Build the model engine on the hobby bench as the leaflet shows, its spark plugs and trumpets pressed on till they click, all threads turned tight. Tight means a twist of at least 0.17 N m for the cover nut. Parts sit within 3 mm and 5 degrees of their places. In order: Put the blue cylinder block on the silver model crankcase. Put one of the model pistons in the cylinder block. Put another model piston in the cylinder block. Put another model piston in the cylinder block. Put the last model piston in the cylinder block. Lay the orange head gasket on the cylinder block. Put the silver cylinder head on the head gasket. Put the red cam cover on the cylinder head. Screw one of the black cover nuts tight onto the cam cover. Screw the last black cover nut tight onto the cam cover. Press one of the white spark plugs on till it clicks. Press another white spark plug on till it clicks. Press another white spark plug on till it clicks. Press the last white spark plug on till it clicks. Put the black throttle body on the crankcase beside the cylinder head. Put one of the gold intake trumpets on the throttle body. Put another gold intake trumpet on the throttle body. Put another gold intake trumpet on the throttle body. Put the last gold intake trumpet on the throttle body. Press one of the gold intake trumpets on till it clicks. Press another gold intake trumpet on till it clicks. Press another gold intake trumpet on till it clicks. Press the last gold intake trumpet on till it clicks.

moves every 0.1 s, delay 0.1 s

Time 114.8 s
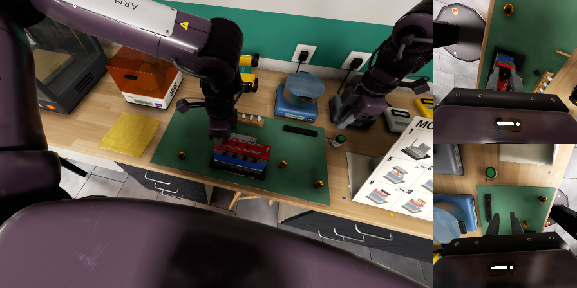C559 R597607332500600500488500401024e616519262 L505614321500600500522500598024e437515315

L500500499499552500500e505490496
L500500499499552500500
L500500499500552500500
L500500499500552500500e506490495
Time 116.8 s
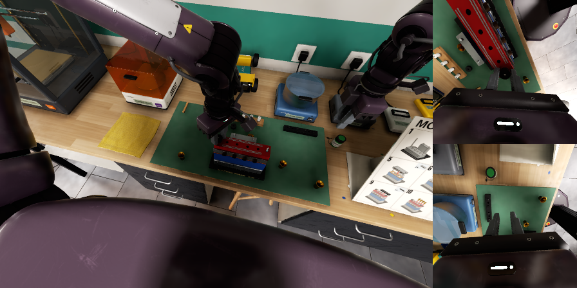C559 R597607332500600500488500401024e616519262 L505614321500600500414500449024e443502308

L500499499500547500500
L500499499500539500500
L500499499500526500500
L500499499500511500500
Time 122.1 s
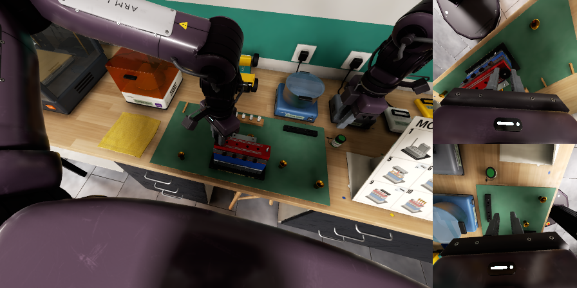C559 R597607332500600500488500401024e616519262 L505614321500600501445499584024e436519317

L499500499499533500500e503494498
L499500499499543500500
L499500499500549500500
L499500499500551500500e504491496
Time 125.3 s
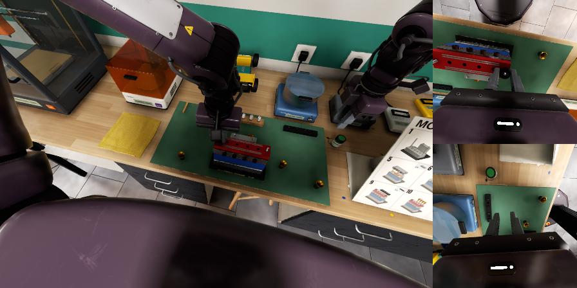C559 R597607332500600500488500401024e616519262 L505614321500600500401500517024e446498305

L500499499500500500510
L500499499500500500507
hold
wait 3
L498499499500497500500
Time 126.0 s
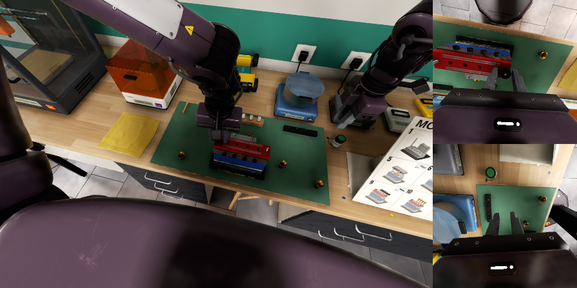C559 R597607332500600500488500401024e616519262 L506614321500600500401500517031e446498305

L498499499500486500500
L499500499500474500500
L499500499500462500500
L499500499500453500500
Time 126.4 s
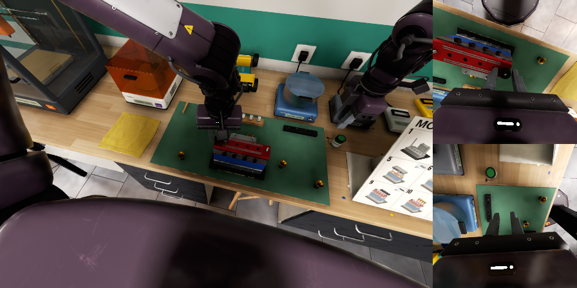C559 R597607332500600500488500401024e616519262 L505614321500600500401500489031e444501307

L499499500500450500500
L499500499500449500500
L499500499500449500500e496510507
L499500499500450500500
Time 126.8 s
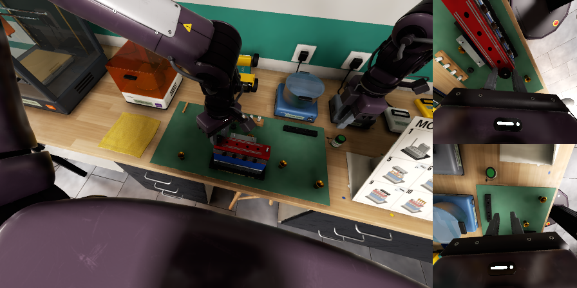C559 R597607332500600500488500401024e616519262 L505614321500600500436500423031e441506310

L499499499501449500500
L499499499501449500500
L499500499500450500500e497510506
L499500499500449500500
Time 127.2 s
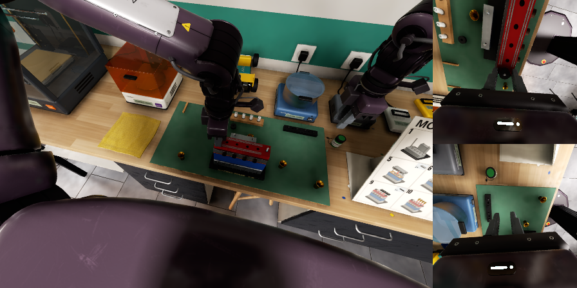C559 R597607332500600500488500401024e616519262 L506614321500600500508500400031e439510313

L499499499500449500500
L499499499501449500500
L499500499501450500500e498508504
L499500499500450499500
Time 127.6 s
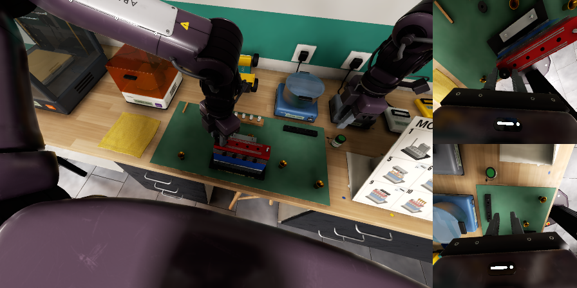C559 R597607332500600500488500401024e616519262 L505614321500600500575500434031e437514315

L500499499500449500500
L499499499500449500500
L499500499500449500500e499508504
L499500499500449500500
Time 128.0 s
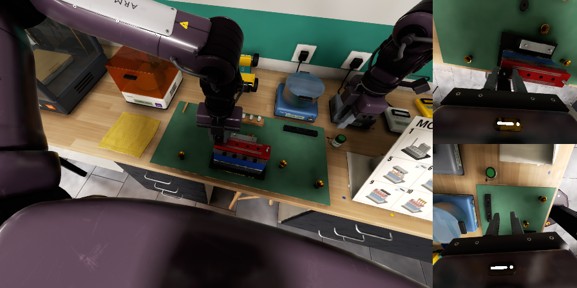C559 R597606332500600500488500401024e616519262 L505614321500600500600500505031e436518317

L499499499500450500500e501505502
L499500499500450500500e502498499
L499499499501449500500
L500499499500449500500e501505503
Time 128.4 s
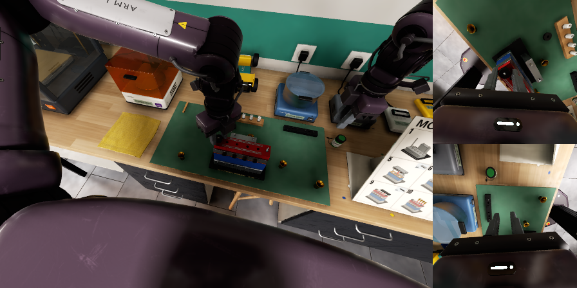C559 R597606332500600500488500401024e616519262 L505614321500600500568500573031e436519317

L499500499500449500500e503498500
L499500500500449500500e503497499
L499499499500449500500
L499499499500451500500e501499500
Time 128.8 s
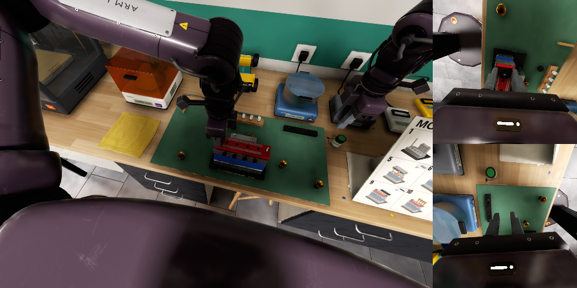C559 R597607332500600500488500401024e616519262 L505614321500600500497500600031e436520318

L499500499500458500500e503496499
L499499499500467500500
L499499499500481500500
hold
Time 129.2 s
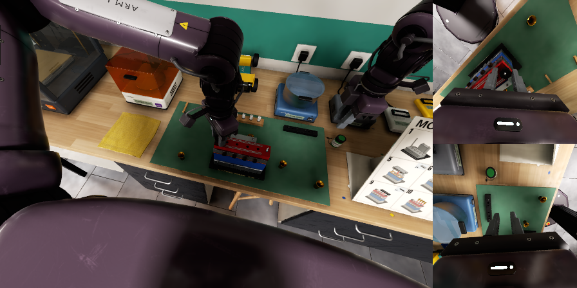C559 R597607332500600500488500401024e616519262 L505614321500600500443500582031e436520318

hold
L500500499500500500484
hold
hold
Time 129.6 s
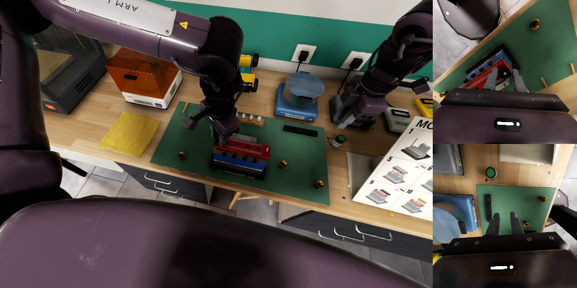C559 R597607332500600500488500401024e616519262 L505614321499600500442500581031e436520318

hold
hold
hold
L499499499500502499500
L499499499500513499500
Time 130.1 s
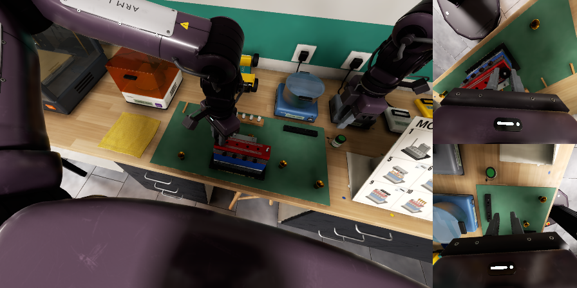C559 R597607332500600500488500401024e616519262 L505614321499600500442500581024e436520317

L499499499500527500500e502493498
L499499499500539500500
L499499499500547500500
L499499499500550500500e504491496
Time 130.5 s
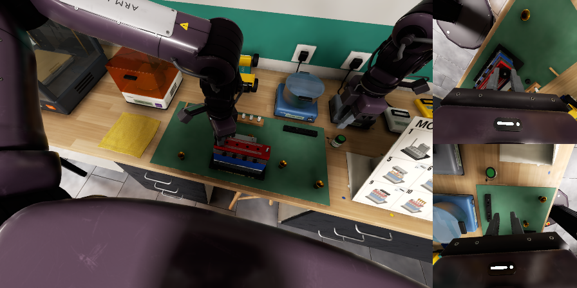C559 R597607332500600500488500401024e616519262 L505614321500600500484500599024e437517316

L499499499500551500500
L499499499500551500500e505490495
L499499499500551500500
L499499499500551500500
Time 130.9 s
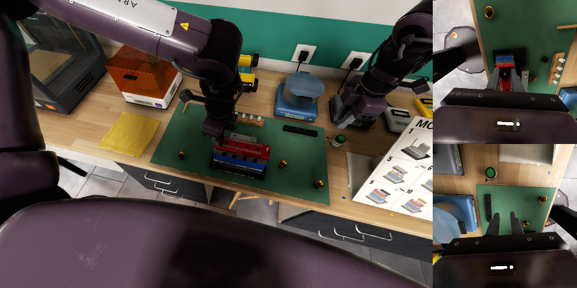C559 R597607332500600500488500401024e616519262 L505614321500600500558500582024e438512314

L499499500500551500500e506490495
L499499500500551500500
L499499500500551500500
L499499500500550500500e508489494
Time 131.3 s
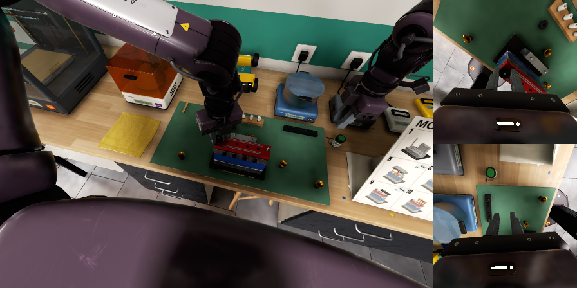C559 R597607332500600500488500401024e616519262 L505614321500600500598500518024e439508312

L500499500500550501500
L500499500500551500500
L500499500500551500500
L500499500500551500500
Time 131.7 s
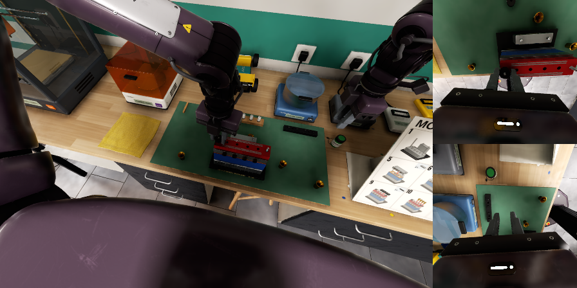C559 R597607332500600500488500401024e616519262 L505614321500600500583500445024e442504309

L500499500500551500500e503498498
L500499500500551500500
L500499499500551499500e500502502
L500499499500551499500
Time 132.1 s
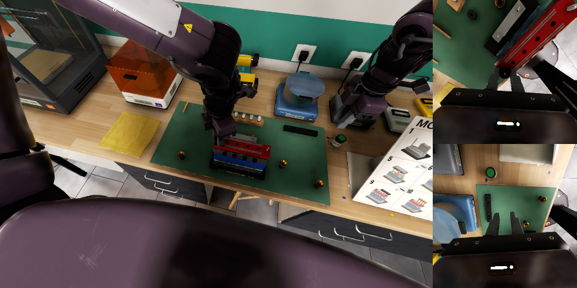C559 R597606332500600500488500401024e616518262 L505614321499600500521500402024e443502308

L501499499500551500500e500503503
L501499499500551500500
L501499499500551499500e500502501
L500499499500551499500e499502502
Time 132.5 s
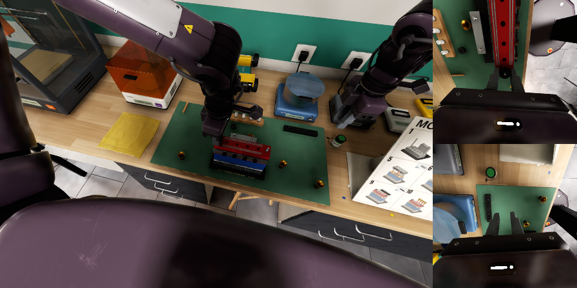C559 R597607332500600500488500401024e616519262 L505614321499600500447500415024e443502308

L500498499500551500500
L500498498500551500500
L500498498499550500500
L500498498499543500500
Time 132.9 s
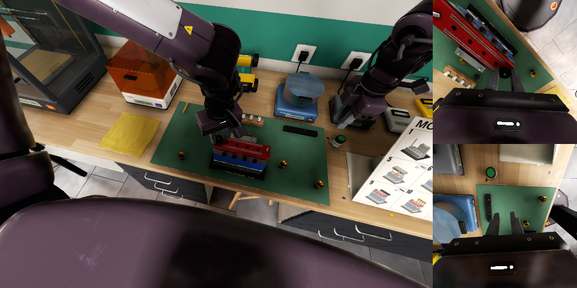C559 R597607332500600500488500401024e616519262 L505614321500600501403500477024e445500306

L500498498500533500500
L500498498500519500500
hold
hold
